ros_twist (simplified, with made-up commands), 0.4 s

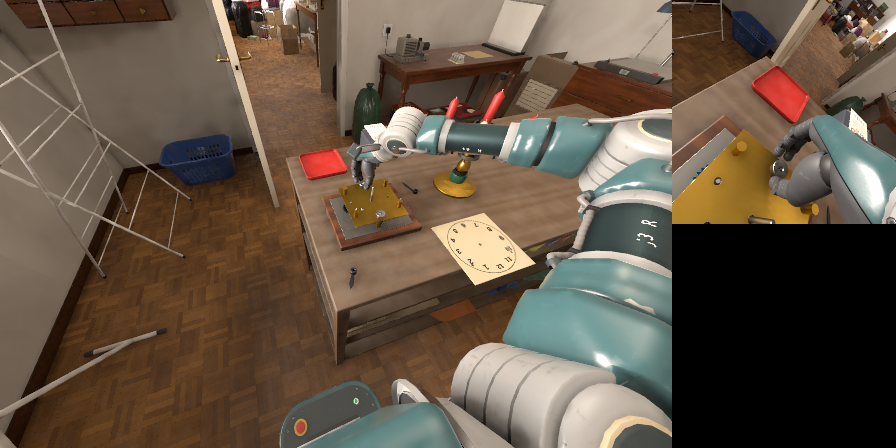R 581 -277 931, -1 0 -100, 100 10 -1, 26, tips 14 26 125, 24 65 126, 7 68 125, -10 43 56, -22 41 51. Base. Head -20 50. Camera 125 -31 1354, 60 -22 -77, -34 -94 0

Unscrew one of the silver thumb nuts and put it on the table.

twist: {linear: {x: 0.000, y: 0.000, z: 0.000}, angular: {x: 0.00, y: 0.00, z: 0.00}}
gripper: {position: 0.033}
thumb: {thumb_x: 0.002, thumb_y: -0.003, thumb_z: 0.000}
index: {index_x: 0.000, index_y: 0.006, index_z: -0.001}
middle: {middle_x: 0.000, middle_y: 0.000, middle_z: 0.000}
ring: {ring_x: 0.001, ring_y: -0.009, ring_z: 0.019}
little: {little_x: 0.000, little_y: -0.001, little_z: 0.016}
cmd_vel: {linear: {x: 0.000, y: 0.000}, angular: {z: 0.000}}
head: {pan: 0.00, tilt: 0.00}
